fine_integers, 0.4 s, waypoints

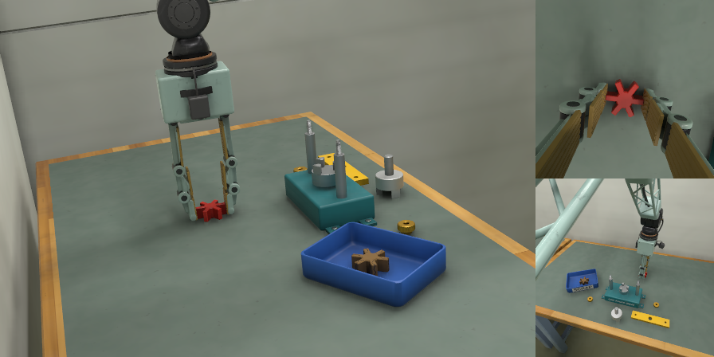R 977 -141 28, 0 0 -100, -99 10 0, 53. Camera 1197 1045 510, -25 -90 -35, -95 30 -10
97651,-14054,2813,-21040,23325,59,5288

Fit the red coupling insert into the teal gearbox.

97400,-13958,4626,-21037,23323,50,4352
